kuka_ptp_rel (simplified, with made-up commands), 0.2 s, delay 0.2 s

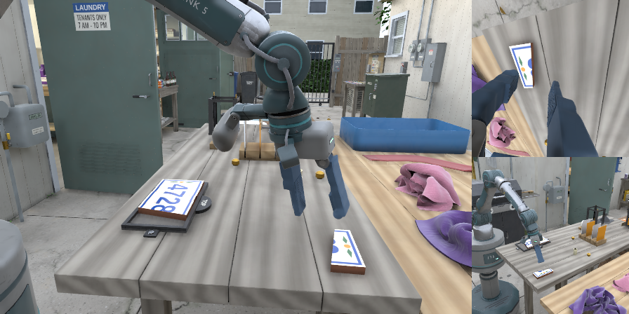R joints -5 33 89 9 46 -63, 675 83 75, 21 14 -97, -87 48 -12, 55. Torso joints 83. Base. Camera 586 -411 310, -5 96 -29, 100 5 0

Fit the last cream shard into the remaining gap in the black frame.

PTP_REL {A1 1.29, A2 8.24, A3 -14.14, A4 1.24, A5 13.15, A6 -2.98}
